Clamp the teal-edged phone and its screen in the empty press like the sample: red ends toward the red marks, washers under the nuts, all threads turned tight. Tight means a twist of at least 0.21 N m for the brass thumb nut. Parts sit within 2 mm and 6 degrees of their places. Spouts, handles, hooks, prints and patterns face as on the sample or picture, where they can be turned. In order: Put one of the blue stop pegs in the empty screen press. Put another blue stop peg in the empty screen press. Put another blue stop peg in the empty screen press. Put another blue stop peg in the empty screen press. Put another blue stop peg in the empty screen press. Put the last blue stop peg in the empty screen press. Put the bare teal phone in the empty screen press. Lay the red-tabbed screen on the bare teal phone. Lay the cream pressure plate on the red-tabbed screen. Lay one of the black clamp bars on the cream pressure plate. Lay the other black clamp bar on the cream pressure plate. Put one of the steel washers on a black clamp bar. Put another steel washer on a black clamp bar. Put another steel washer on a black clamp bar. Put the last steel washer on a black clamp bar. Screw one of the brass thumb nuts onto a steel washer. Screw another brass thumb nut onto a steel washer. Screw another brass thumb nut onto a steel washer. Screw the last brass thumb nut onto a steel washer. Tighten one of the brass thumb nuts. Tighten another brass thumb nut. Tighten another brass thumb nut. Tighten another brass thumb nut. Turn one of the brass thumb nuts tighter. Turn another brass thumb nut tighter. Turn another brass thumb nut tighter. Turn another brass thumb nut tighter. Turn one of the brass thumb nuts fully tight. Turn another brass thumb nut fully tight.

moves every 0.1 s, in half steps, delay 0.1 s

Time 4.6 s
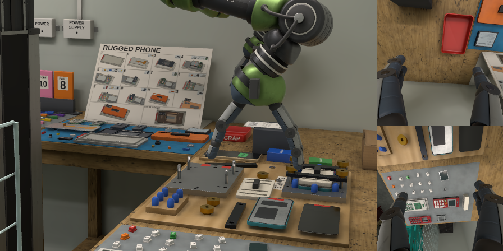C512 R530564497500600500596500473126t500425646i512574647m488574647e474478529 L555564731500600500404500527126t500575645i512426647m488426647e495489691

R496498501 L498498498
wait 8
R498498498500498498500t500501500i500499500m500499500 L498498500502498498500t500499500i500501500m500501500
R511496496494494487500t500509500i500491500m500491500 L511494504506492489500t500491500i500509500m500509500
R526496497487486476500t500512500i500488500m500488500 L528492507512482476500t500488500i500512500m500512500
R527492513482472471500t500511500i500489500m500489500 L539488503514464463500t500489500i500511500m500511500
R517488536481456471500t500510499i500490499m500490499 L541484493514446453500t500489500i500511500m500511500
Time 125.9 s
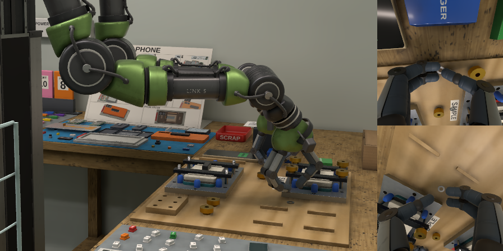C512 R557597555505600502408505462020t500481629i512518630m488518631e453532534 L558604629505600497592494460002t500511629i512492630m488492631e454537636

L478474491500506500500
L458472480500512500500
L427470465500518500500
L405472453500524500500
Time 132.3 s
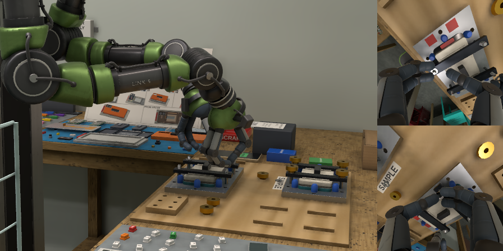C512 R524590574504600503420505440002t500490629i512508630m488508630e427537531 L510589603503600496560495420019t500519629i512482630m488482631e417529649

L642498515
R500500500 L644496515500500500500
L644496515
L642496515
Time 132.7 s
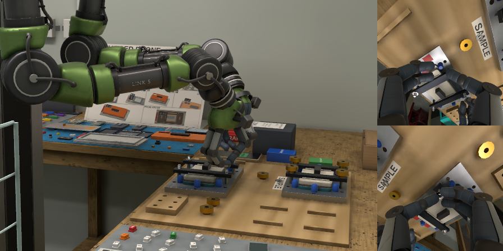C512 R524590574504600503421505439002t500490629i512508630m488508630e427537531 L530589605503600496560495420019t500519629i512482630m488482631e437536639

L642496515
L642496515
L644496515
L644496515
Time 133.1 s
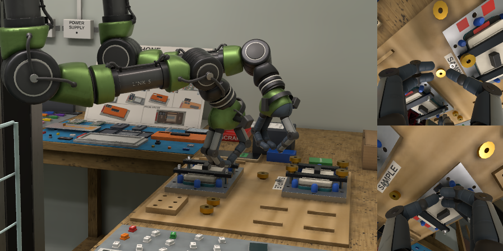C512 R524590574504600503421505439002t500490629i512508630m488508630e427537531 L558589607502600496560495420019t500519629i512482630m488482631e460536635

L644496515
L644496515
L634506513
L620522513
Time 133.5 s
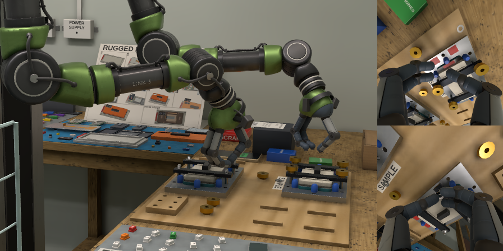C512 R524590574504600503421505439002t500490629i512508630m488508630e427537531 L583589610502600496560495420019t500519629i512482630m488482631e485531633

L591536510
L554544505
L523536502
L504522501
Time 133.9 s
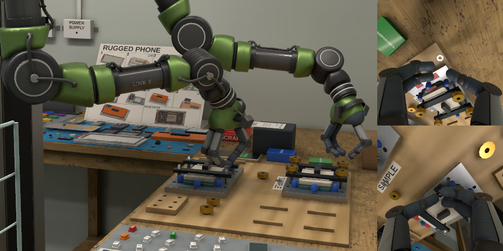C512 R524590574504600503421505439002t500490629i512508630m488508630e427537531 L600594612502600496560495420019t500519629i512482630m488482631e504521633

hold
hold
hold
hold
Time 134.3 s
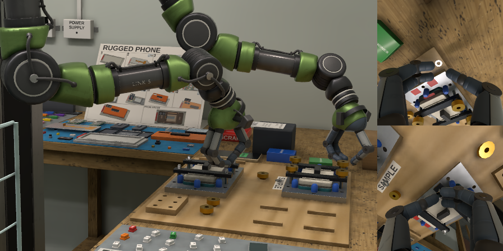C512 R524590574504600503421505439002t500490629i512508630m488508630e427537531 L601597612503600496560495420019t500519629i512482630m488482631e505520633

hold
L498498498
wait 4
L498496498
hold
hold
L498498498
hold
hold
R498506498 L496508501
R496514499 L494518501
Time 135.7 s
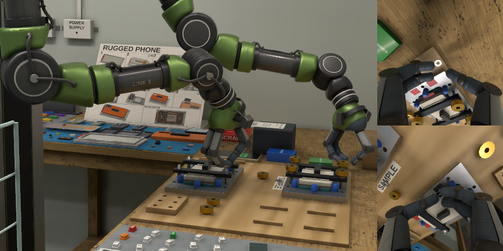C512 R524590574504600503421505439002t500490629i512508630m488508630e427537531 L601597612503600496560495420019t500519629i512482630m488482631e505520633

R496520499 L494528501
R496520499 L496532501
L496530501
R498506500 L496522501
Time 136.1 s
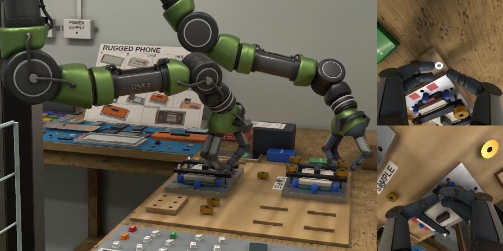C512 R524593574504600503421505439002t500489629i512508630m488508630e427537531 L601601612503600496560495420019t500519629i512482630m488482631e506519633

L496512501
hold
L498500498
Lt500496500i500504500m500504500
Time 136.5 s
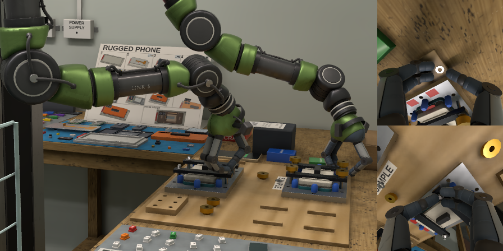C512 R524593575504600503421505439002t500490629i512508630m488508630e427537531 L601604612503600496560495420019t500519629i512482630m488482630e508518633

Lt500495500m500505500
Li500505500
Lt500495500i500505500m500505500
R498500498 Lt500495500i500505500m500505500
Lt500495500i500505500m500505500
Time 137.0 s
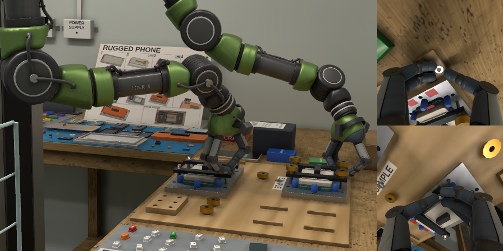C512 R524593574504600503421505439002t500490629i512508630m488508630e427537531 L601604612503600496560495420010t500515629i512487630m488487630e508518633

Lt500495500i500505500m500505500
Lt500495500i500505500m500505500
Lt500495500i500505500m500505500
Lt500498499i500501499m500501499
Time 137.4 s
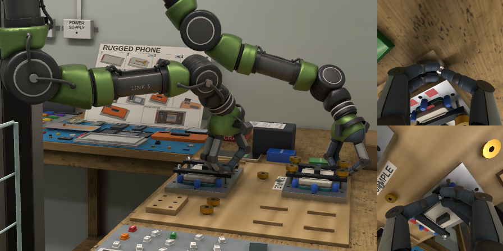C512 R524593574504600503421505439002t500489629i512508630m488508630e427537531 L601604612503600496560495420002t500510630i512492631m488492631e508518633

Lt500496496i500503497m500503497
L496504501500498500500t500495495
L496502501t500495496
Lt500495497
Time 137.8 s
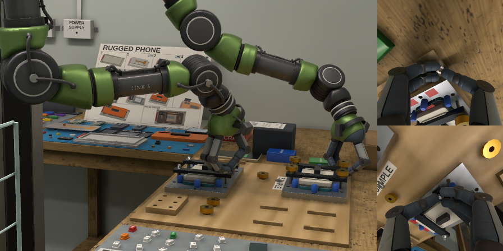C512 R524593574504600503421505439002t500490629i512508630m488508630e427537531 L601604612503600496560495420002t500511629i512492631m488492631e508518633

hold
Rt500503498i500498499m500499499 L496492501
Rt500501500i500499500m500499500 L496480501
Rt500498500i500502500m500502500 L492458499
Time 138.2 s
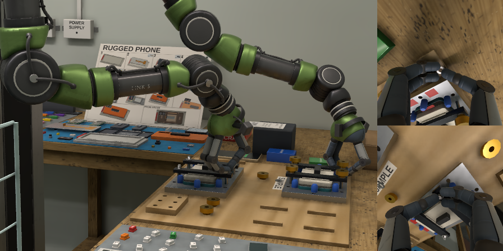C512 R524593574504600503421505439002t500489629i512508630m488508630e427537531 L601604612503600496561495421002t500511629i512492630m488492631e507518633

R498498498t500497500i500503500m500503500 L484432499500502500500
Rt500495500i500505500m500505500 L457424499
Rt500493500i500507500m500507500 L423436498500504500500
L390458498500504500500
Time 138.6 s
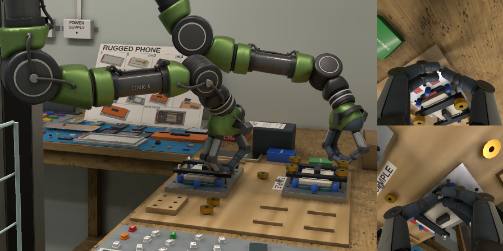C512 R524594574504600503421505439007t500487629i512511630m488511630e427537531 L598595612503600495560494420002t500511629i512492630m488492631e501522633

R498496500t500497500 L370478497500506500500
R498490500 L360490496
R498482500 L355498495500506502500
R501480496t500499500i500502500m500502500 L357500491500506502500
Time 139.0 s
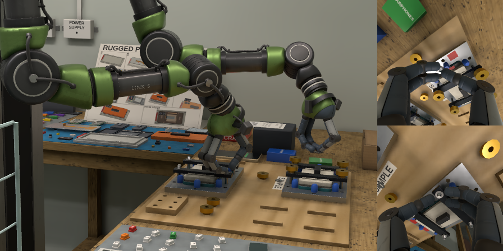C512 R524593574504600503421505439017t500482629i512516630m488516630e427537531 L579590612504600495558494419002t500511629i512492630m488492631e480532634

R504484489500496500500 L360500484500506502500
R516490473500490500500 L360500474500506500500
R535494452500480500500 L362498464
R555496453500472500500 L367498453500504500500
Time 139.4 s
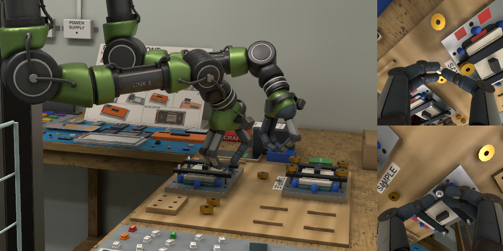C512 R525590573504600503422505438020t500481629i512518630m488518630e427537531 L555590610503600496555495417002t500511629i512492630m488492631e458536635

R574498472500466500500 L369498444500504502500
R583498511500466500500 L372500438500504502500
R588498555500470500500 L374500435500504502500
R583498590500474500500 L376500435498506500500
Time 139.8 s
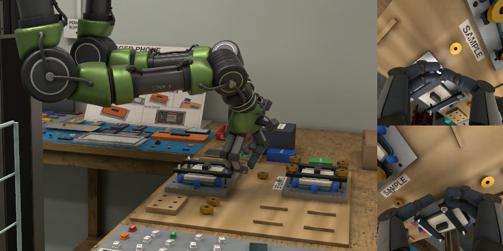C512 R536590568503600504434505425020t500481629i512518630m488518630e438535533 L533590601503600496553495416002t500511629i512492630m488492631e439536639

R576498609500478500500 L374500435
R569504612500482500500 L376500437498504500500
R562514605502486498500 L381498438498504500500
R548526583502488498500 L398498448
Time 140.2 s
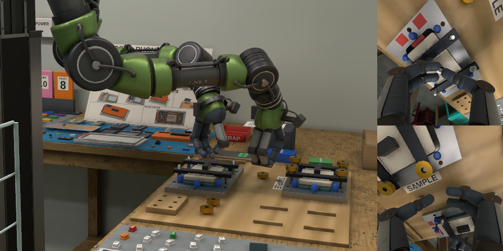C512 R550591584502600503445504417020t500481629i512518630m488518630e457530540 L513590590503600496551495414002t500511629i512492630m488492631e427532650

R529534552 L423500460
R514530524 L451500473498502500500
R503518508
hold
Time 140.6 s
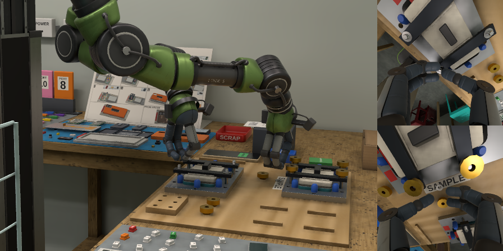C512 R556596595502600504449504414020t500481629i512518630m488518630e467524546 L499590583503600495550495414002t500511629i512492630m488492631e427530661

L495498497
hold
hold
hold
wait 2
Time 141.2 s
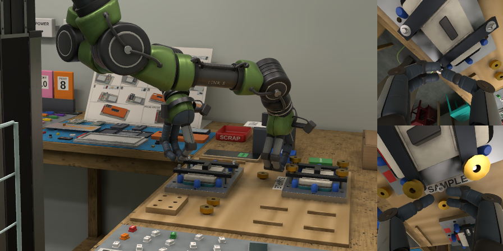C512 R556597595503600504449505414020t500481629i512518630m488518630e467524547 L497590582503600495550494413002t500511629i512492630m488492631e427530661

hold
R498508500 L498506500502500500500
R498518500 L498514500
R498530500 L500520500
R498534500 L500522500
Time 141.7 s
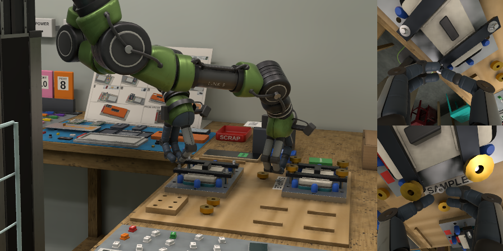C512 R557598595503600504449505414020t500481629i512518630m488518630e468524547 L497591582503600496550495413002t500511629i512492630m488492631e427530661

R498532500
R496524499
R498512498500500500500
hold
